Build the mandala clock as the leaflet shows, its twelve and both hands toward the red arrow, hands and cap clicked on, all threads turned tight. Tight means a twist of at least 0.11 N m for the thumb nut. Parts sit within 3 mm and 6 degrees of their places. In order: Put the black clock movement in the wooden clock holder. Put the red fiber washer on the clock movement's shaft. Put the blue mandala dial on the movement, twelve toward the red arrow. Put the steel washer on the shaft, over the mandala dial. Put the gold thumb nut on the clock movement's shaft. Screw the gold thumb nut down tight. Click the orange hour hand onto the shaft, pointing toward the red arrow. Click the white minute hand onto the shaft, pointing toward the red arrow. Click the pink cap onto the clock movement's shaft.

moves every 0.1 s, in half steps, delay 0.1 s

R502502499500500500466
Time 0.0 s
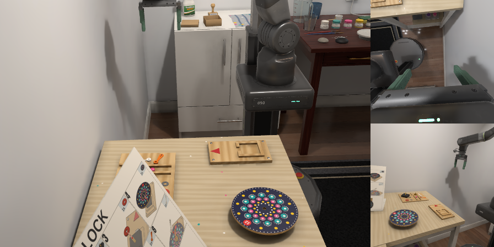C531 R477599571500600500400500499110e567507584

R502506482500506500500
R498514456500514500500
R492522422500526500500
R487532392500538500500
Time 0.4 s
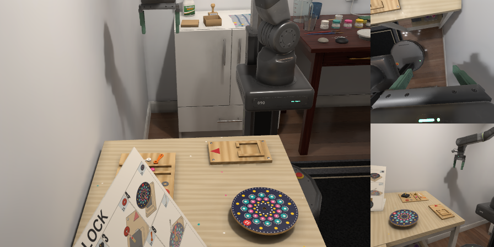C531 R475601562500600500400500510082e564508581

R484536372500548500500
R484538365500554500500
R484540365498558501500
R484540365499562503500
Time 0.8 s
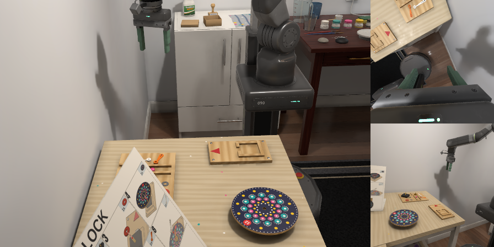C531 R472608538501600501409500541076e556511572

R483540365498564501500
R483538365498564501500
R484540367500564500500
R484538367500562500500
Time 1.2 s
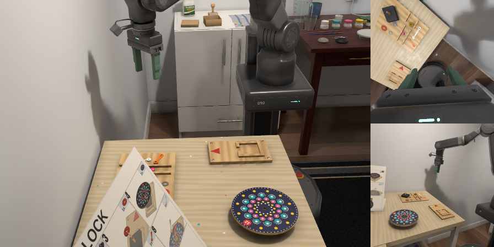C531 R468616509500600501437500578076e546519556

R482540366498560501500
R482538368498560501500
R484538372498554501500
R484536378499548503500
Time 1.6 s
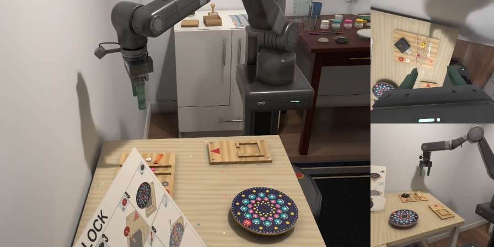C531 R464624481501600501476499597076e538533537

R488530400499538503500
R491522431498526501500
R495510463498514501500
R500504487
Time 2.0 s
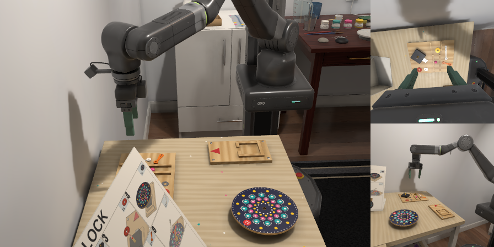C531 R461630461500600501501499600076e533549522

hold
hold
R503520490500484500500
R504542477500464500500
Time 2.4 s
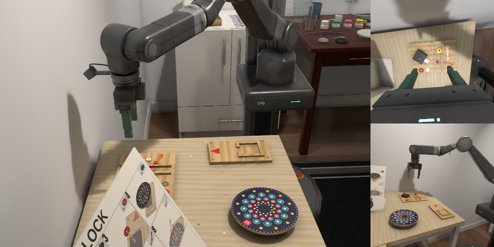C531 R461630460500600500501500600076e533551521

R506562466500442500500
R504570460498426501500
R504576460498420501500
R505572462500424500500
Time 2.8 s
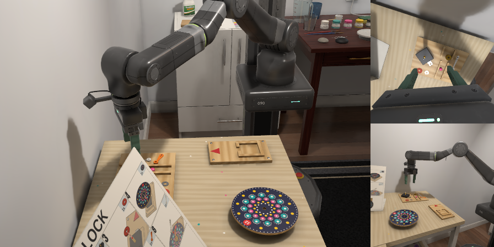C531 R461644452500600500456500590076e531561515

R506556470500442500500
R505540479500462500500
R505520492498482501500
hold
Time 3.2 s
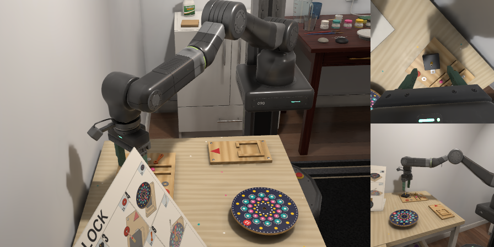C531 R461655445500600501426500567076e529574509

hold
R504500505500500500500
hold
hold
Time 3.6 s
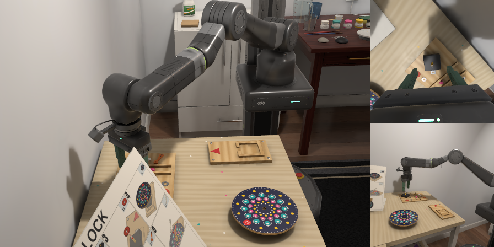C531 R461655445500600500425500567076e529574509

R503524503
R503548503
R503554503
R504544505
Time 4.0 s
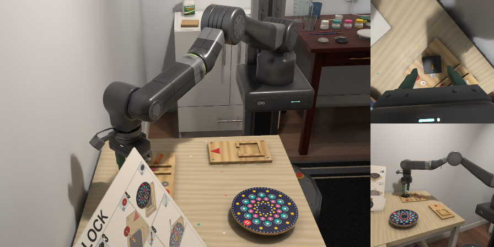C531 R461663445500600500426500567076e528578508

R504536505
R506532504
R505518502
R503506503
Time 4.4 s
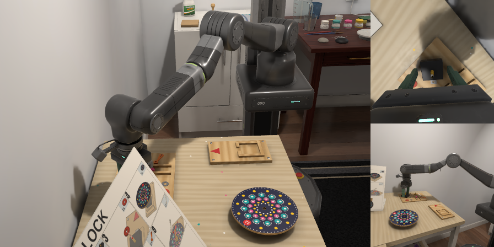C531 R461669445500600500426500567076e528580507

hold
R504500505500500500471
hold
hold
hold
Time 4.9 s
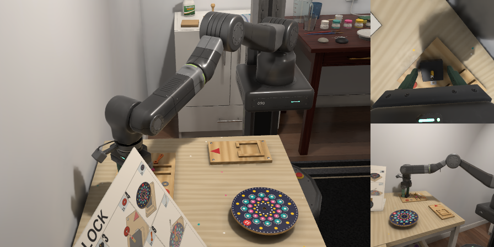C531 R461669445500600500426500567061e528581507

hold
hold
hold
R504500505500500500490
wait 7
R506500504
R507500506
R507500506
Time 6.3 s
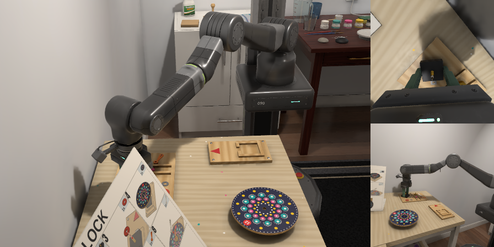C531 R461669445500600500426500567055e528581507

hold
hold
R506474504
R507448506
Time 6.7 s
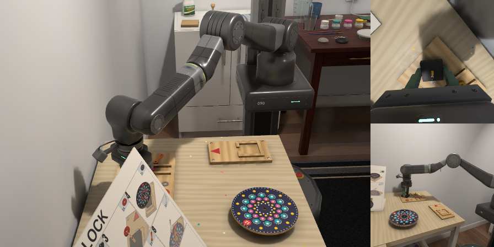C531 R462667445501600501426500567055e528579507

R514430510
R526436518500496500500
R541454523500480500500
R554476529500460500500
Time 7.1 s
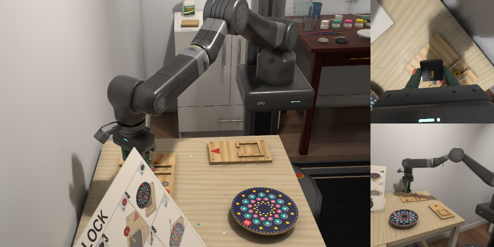C531 R465655447500600500424500565055e531570510

R578492541500438500500
R602494556500420500500
R615494561500410500500
R615496561500406500500
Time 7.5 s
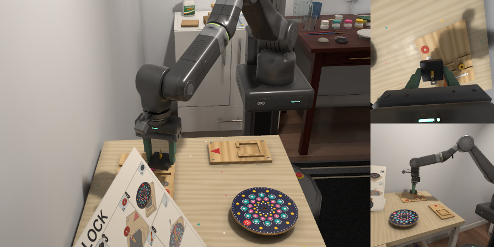C531 R485653458500600500401500512055e543547518

R610498559500404500500
R607498558500404500500
R607498558502404499500
R608498560502402499500
